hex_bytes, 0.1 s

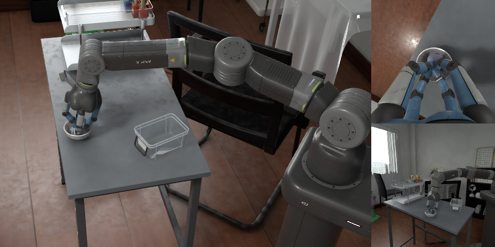R -241 1020 1185, -21 98 5, 97 21 7, 0, tips 0 -7 146, 10 -2 146, -2 7 146, -11 2 146. Camera 1061, 5 64 77, 100 -7 0

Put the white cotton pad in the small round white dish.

800800800800800800E6580073E8338F57FF84D7FF90185A71880085A
